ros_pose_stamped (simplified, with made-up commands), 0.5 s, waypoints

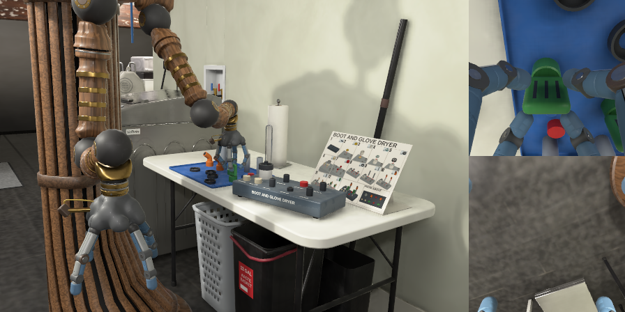R 301 -600 92, 0 0 -100, 42 91 0, 195, tips 0 -110 179, 109 0 179, 0 109 179, -109 0 179. L 358 535 82, 7 8 -99, -100 0 -7, 54, tips 0 37 179, 37 0 178, 0 -37 179, -37 0 178. Base. Camera 720 -1440 547, -17 96 -20, 98 18 2
right_pose: {position: {x: 0.3011, y: -0.6004, z: 0.0916}, orientation: {x: -0.216, y: -0.976, z: -0.001, w: 0.000}}
right_gripper: {position: 0.1954}
right_thumb: {thumb_x: 0.0000, thumb_y: -0.1096, thumb_z: 0.1789}
right_index: {index_x: 0.1094, index_y: 0.0000, index_z: 0.1790}
right_middle: {middle_x: 0.0000, middle_y: 0.1094, middle_z: 0.1790}
right_ring: {ring_x: -0.1094, ring_y: 0.0000, ring_z: 0.1790}
left_pose: {position: {x: 0.3580, y: 0.5347, z: 0.0823}, orientation: {x: -0.708, y: 0.705, z: 0.005, w: 0.052}}
left_gripper: {position: 0.0544}
left_thumb: {thumb_x: 0.0000, thumb_y: 0.0373, thumb_z: 0.1795}
left_index: {index_x: 0.0368, index_y: 0.0000, index_z: 0.1783}
left_middle: {middle_x: 0.0000, middle_y: -0.0368, middle_z: 0.1789}
left_ring: {ring_x: -0.0365, ring_y: -0.0001, ring_z: 0.1785}
base: {forward: 0.0000, left: 0.0000, turn_left: 0.000}

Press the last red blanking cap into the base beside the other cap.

right_pose: {position: {x: 0.3011, y: -0.6008, z: 0.0914}, orientation: {x: -0.216, y: -0.976, z: -0.001, w: 0.000}}
left_pose: {position: {x: 0.3859, y: 0.5719, z: 0.1516}, orientation: {x: -0.686, y: 0.727, z: 0.005, w: 0.030}}
left_gripper: {position: 0.0410}
left_thumb: {thumb_x: 0.0000, thumb_y: 0.0305, thumb_z: 0.1780}
left_index: {index_x: 0.0311, index_y: 0.0000, index_z: 0.1780}
left_middle: {middle_x: 0.0000, middle_y: -0.0306, middle_z: 0.1780}
left_ring: {ring_x: -0.0307, ring_y: -0.0001, ring_z: 0.1781}
base: {forward: 0.0001, left: 0.0001, turn_left: 0.000}
